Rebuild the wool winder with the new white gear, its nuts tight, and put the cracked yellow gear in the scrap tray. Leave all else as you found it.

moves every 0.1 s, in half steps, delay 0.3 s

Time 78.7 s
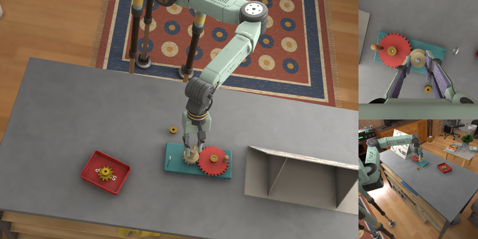C560 R553845413506594467401500483030e598788509

hold
hold
R500474500
R500448500
R500430500500500500503
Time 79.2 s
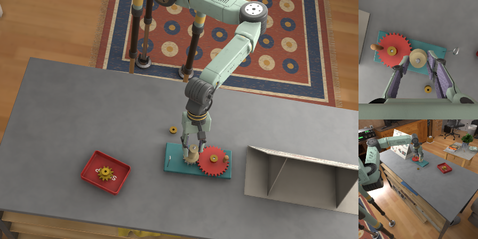C560 R553846413506594467401500483042e598788509

R499436504502496500503
R492462517505486505503
R483492529508474510500
R481520537511468513500
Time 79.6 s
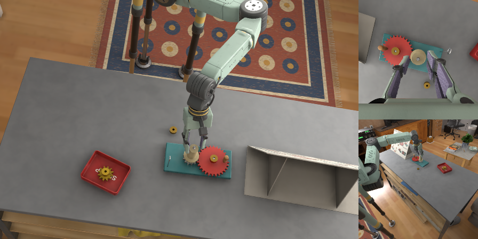C560 R553835413506594467401500483043e596783510

R481536539514466511500
R478542540514466511500
R478542540512466511500
R478540540512466509500
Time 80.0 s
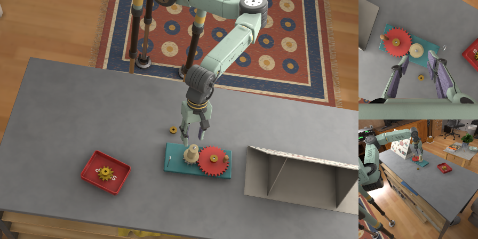C560 R549834419505596474406495465045e596782510

R481542539514466509500
R478542540515464507500
R478540540515464507500
R478540540513464505500
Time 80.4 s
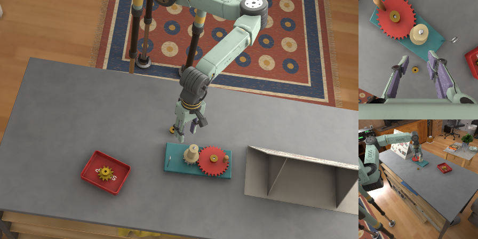C560 R545843428503599484419493442045e597783510

R481538537513466505500
R482534533511470505500
R485528527509478504500e501516494
R490516516506486501500
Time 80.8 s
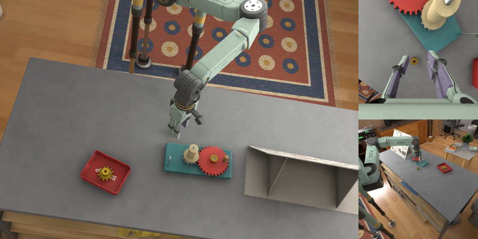C560 R541852436502600494437496423045e597785509

hold
R500500500
hold
R500504500
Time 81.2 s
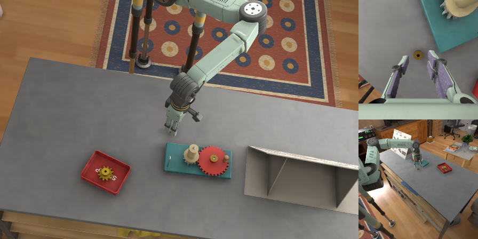C560 R538856441500600500449500414045e597787509

R500520500
R500538498
R500542498
R500532500
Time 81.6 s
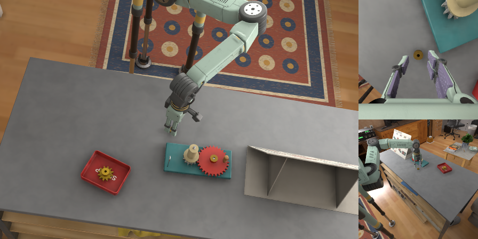C560 R538858441500600500449500414045e597788509

R500518502
hold
hold
R502498500500500500472
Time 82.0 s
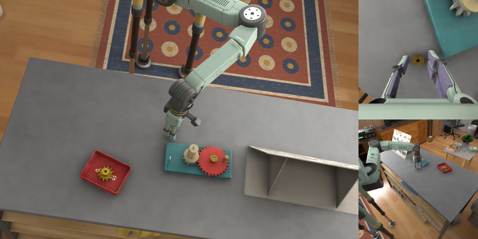C560 R538865441500600500448500414045e597791508

hold
R500500500
hold
hold
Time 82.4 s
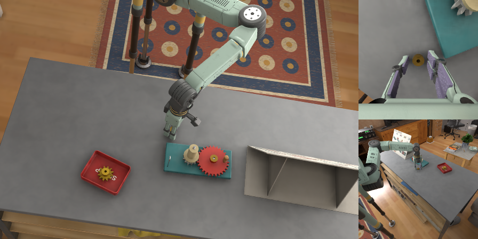C560 R538865441500600500448500414038e597791508

hold
hold
hold
hold
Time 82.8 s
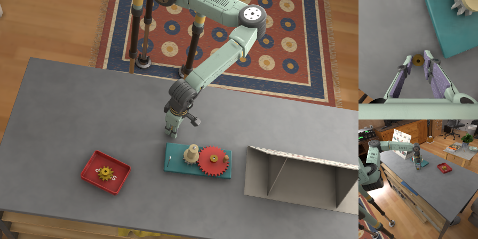C560 R538865441500600500448500414026e597791508

hold
R501468494500496500500
R504436491500488500500
R511422480500474500500
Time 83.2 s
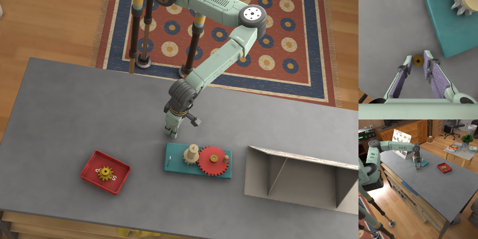C560 R538865441500600500448500414025e597791508

R517430471500460500500
R519442461500450500500
R520456459500446500500
R520462457500444500500
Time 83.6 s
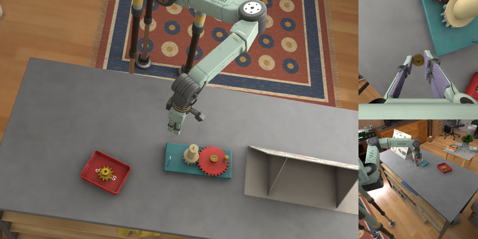C560 R540851437500600500464500407025e595784508

R520462457500444500500e484500482
R522464458500444500500e488514481
R522466460500446500500e484506480
R522466460500446498500
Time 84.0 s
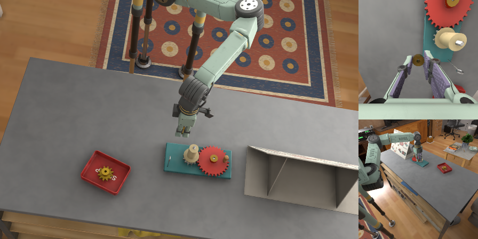C560 R545842428500600500504500400025e591780505

R520464459499444498500
R522464458498444500500
R522470460498448500500
R516490467500454500500
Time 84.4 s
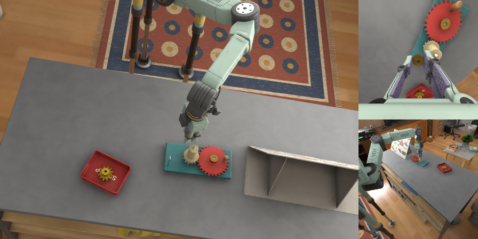C560 R549834419500600501543500410025e587780501

R512512476500466498500
R507516485498482500500
R503506495498494500500
hold
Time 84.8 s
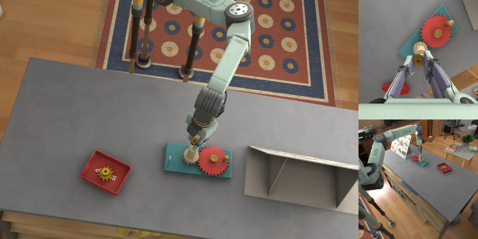C560 R552832412500600501570501429025e582779497

hold
R500510500500492500500
R500518500500484500500
R500522500500488500500
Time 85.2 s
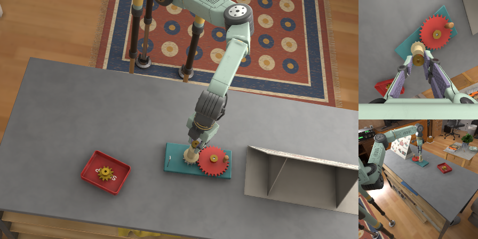C560 R553833412500600500572500431025e582779497

R500518500
hold
hold
R500502500500548500500
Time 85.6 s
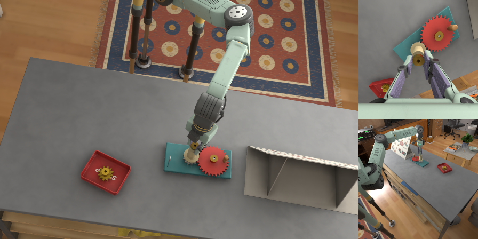C560 R553837412500600500577500436025e583780497

R500504500500598500500
R500504500500622500500
R500504500500624500500
R500504500500626500500
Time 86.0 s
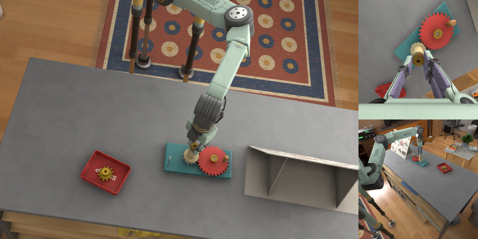C560 R553837412500600500552500414025e583782497

R500504500500622500500
R500504500500624500500
R498504500500624500500
R498504500500624500500
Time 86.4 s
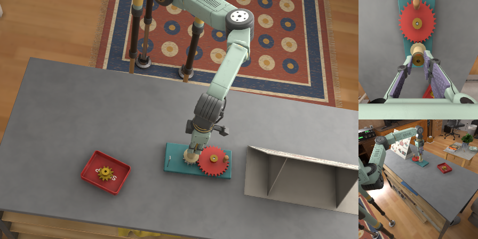C560 R553837412500600500467500406025e584785496

R498504500500626500500
R500504500500624500500
R500504500500624500500
R498504500500624498500
